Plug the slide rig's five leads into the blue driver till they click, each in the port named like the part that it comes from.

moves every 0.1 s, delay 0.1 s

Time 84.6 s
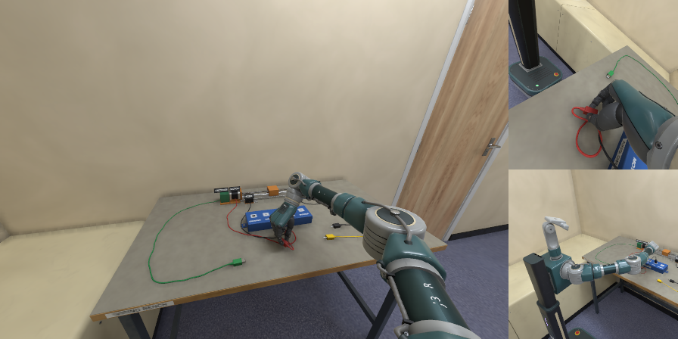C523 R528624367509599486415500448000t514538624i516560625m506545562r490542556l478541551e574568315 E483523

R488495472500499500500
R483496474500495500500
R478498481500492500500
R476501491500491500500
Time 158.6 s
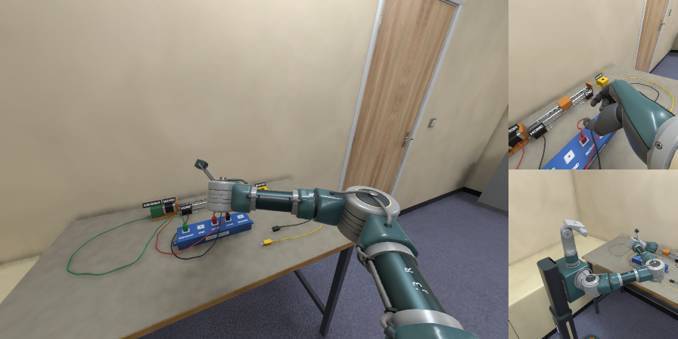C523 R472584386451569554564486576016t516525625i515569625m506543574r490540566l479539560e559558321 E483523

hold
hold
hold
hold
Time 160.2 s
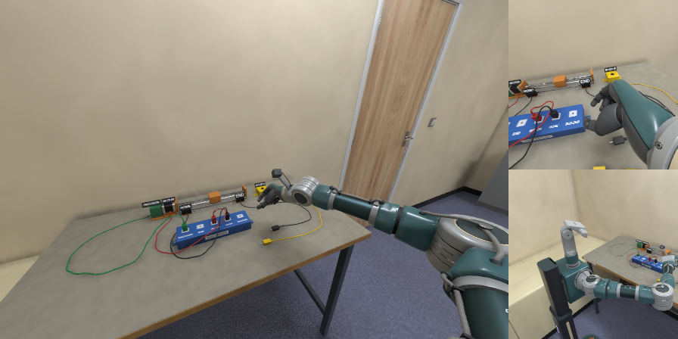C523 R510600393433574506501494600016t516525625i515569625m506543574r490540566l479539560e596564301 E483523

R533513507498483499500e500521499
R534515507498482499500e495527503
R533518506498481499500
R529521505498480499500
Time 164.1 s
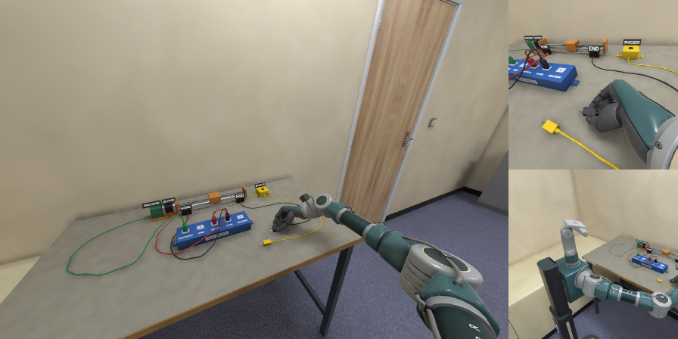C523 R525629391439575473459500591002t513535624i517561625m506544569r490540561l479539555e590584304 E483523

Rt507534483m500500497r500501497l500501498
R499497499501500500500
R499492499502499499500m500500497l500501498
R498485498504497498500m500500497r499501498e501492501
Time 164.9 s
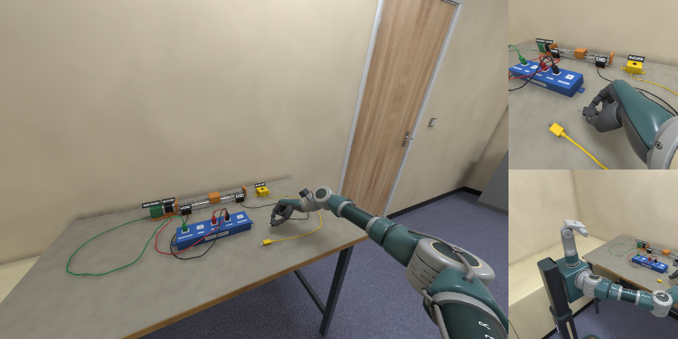C523 R521617388446582479448488585003t514535624i516561626m506544563r490542556l478541551e592578303 E483523

R461475480522484492500
R455478477524483491500
R453480476525483491500
R453482476525482492500
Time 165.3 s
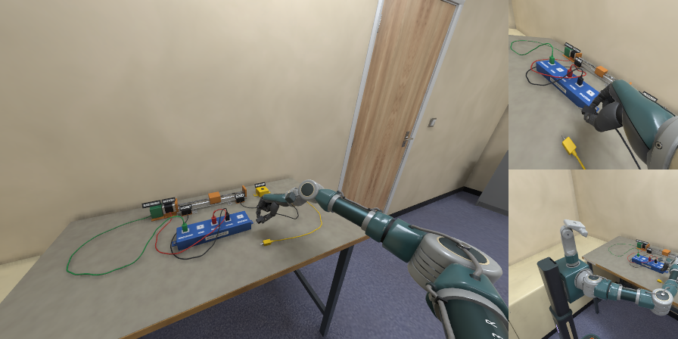C523 R503608381461592498427471562003t519535624i515561626m506545563r490543556l478542551e592575304 E483523

R452484477525482492500t502533484e489495509
R451487477525482492500e485493512
R451490478525482491500
R451494478525482491500t500533483
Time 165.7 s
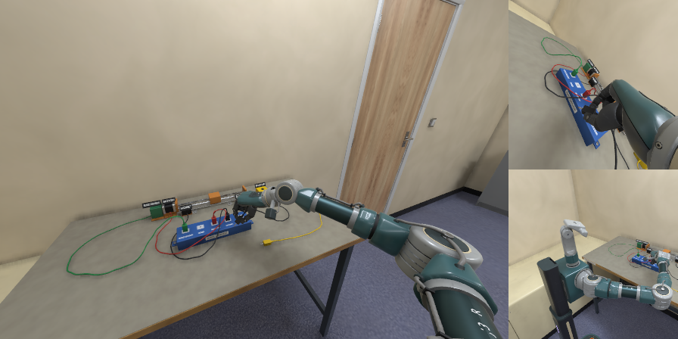C523 R486603374469593520412464531003t519535624i515561626m506545563r490543556l478542551e588573307 E483523

R450495479525482492500
R451497482525482492500e473498515
R455499487524483492500e471495515
R461501496523484492500e472497513
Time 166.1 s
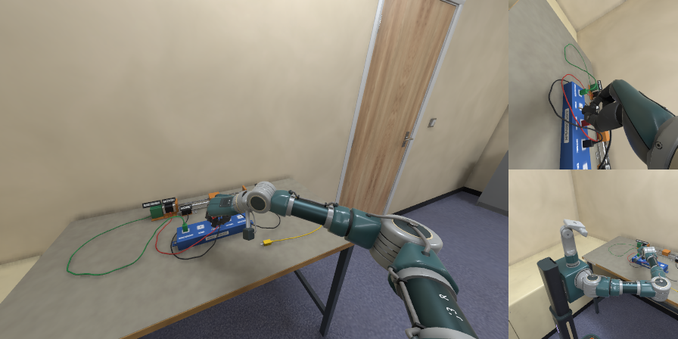C523 R463601367472583549404474490003t518535624i515561626m506545563r490543556l478542551e574571316 E483523

R468504507522485492500e472504511
R475508515519486494500e474506509
R482513521515489495500t500533484i507465482
R488514523511493497500
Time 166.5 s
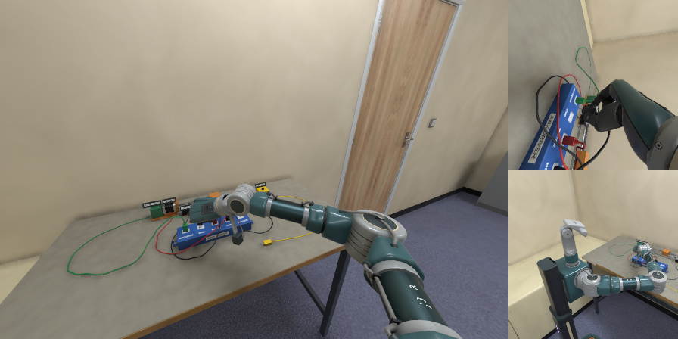C523 R452604374468570564407490465003t518535624i515561626m506545563r490543556l478542551e563573320 E483523

R490514519506496498500
R493512512503498499500
R495508507
R497505503
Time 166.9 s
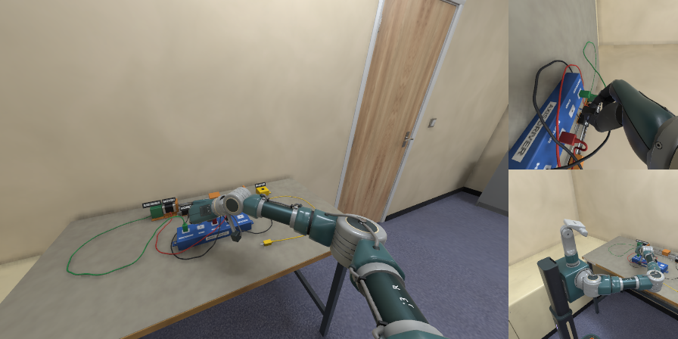C523 R449609380467567567408493461003t517535624i515561626m506545563r490543556l478542551e559577320 E483523

hold
R499499499
hold
hold
Rt501532484
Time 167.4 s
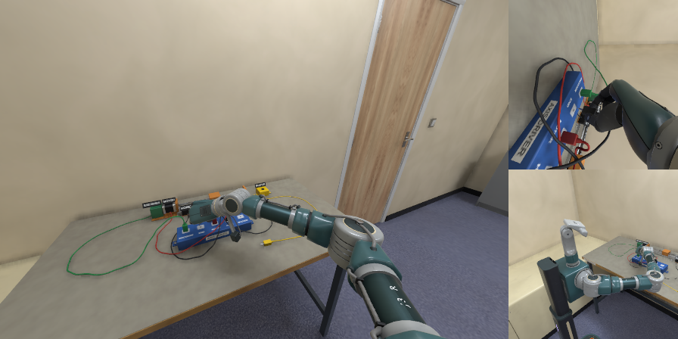C523 R448610381467567567408493461003t517535624i515561626m506545563r490543556l478542551e557578321 E483523

hold
hold
hold
hold
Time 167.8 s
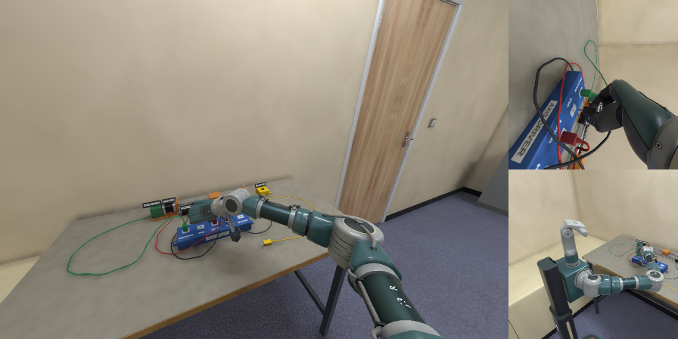C523 R448610381467567567408493461003t514535624i516561626m506545563r490543556l478542551e557578321 E483523

hold
hold
hold
R500501499500499499500
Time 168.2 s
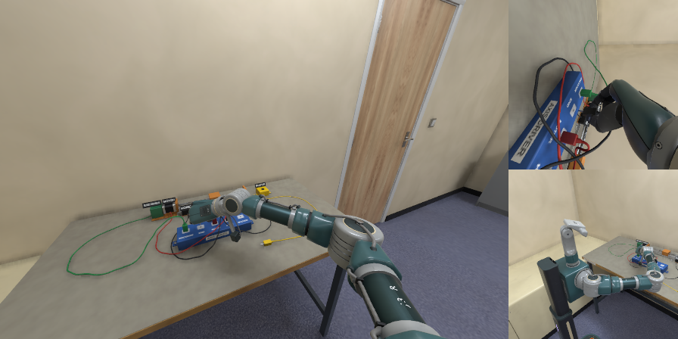C523 R448610381467567567408493461003t513535624i516561626m506545563r490543556l478542551e557578321 E483523

R500503500500498499500
R500506500500497499500
R500507500500497499500t507532485i507465481
R499507499
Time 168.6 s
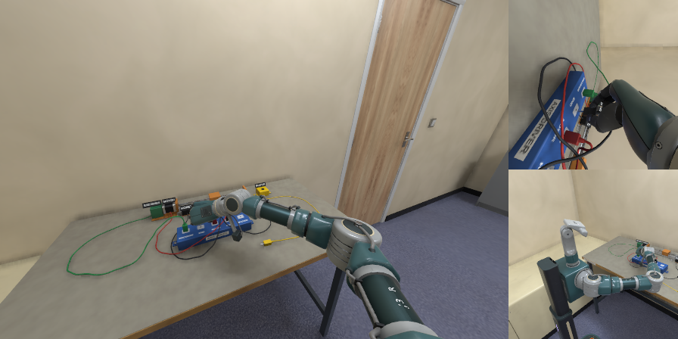C523 R449613382465567565410495458003t512535624i516561626m506545563r490543556l478542551e556580321 E483523

R499507499
R500505499500500499500
R500504499
hold
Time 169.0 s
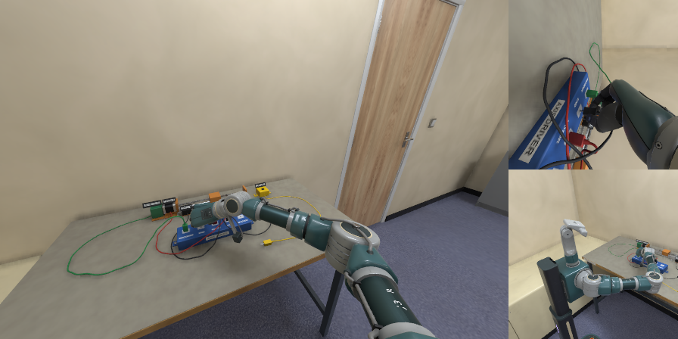C523 R448614382465568565410495457003t513535624i515561626m506545563r490543556l478542551e556581321 E483523

hold
hold
R502506500499500501500
R503510500499500502500t508533485i507465482
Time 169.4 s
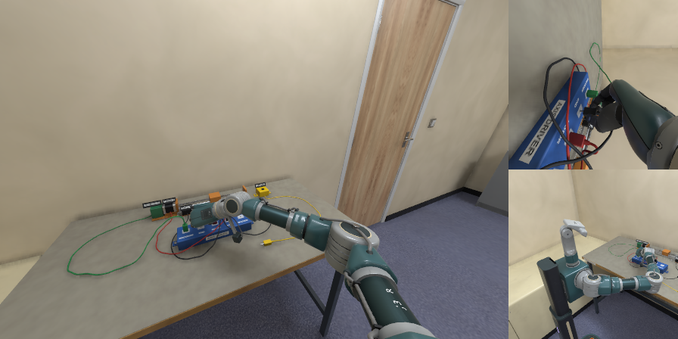C523 R448615382465567565410494457003t512535624i515561626m506545563r490543556l478542551e556581321 E483523

R503513500498500503500
R503514501498501503500
R503517501497501503500
R503518501497500502500
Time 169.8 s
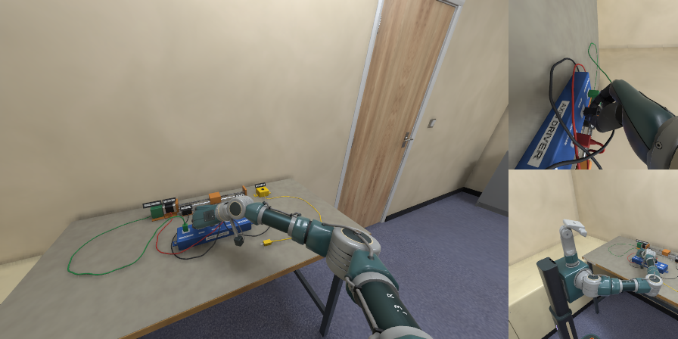C523 R449617383461566563410487458002t512536624i515562626m506545563r490543556l478542551e557586320 E483523

R502515501498500501500
Rt508532484i507465482
hold
hold
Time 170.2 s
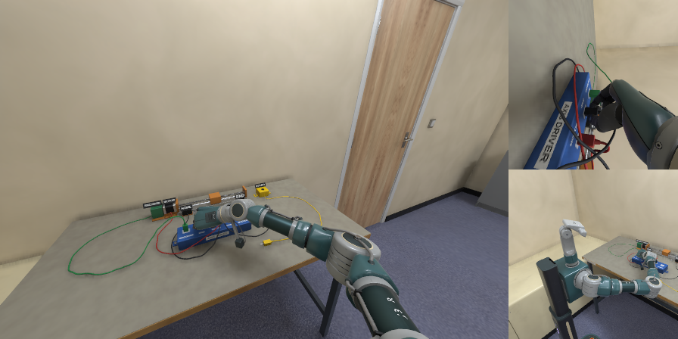C523 R449618383459566563411484458002t510537623i515562626m506545563r490543556l478542551e557588320 E483523

R501504500500500495500e500492502
R500496500501500493500e497484505
R500495500e499488503
R500497499501500498500t505525490i505472488
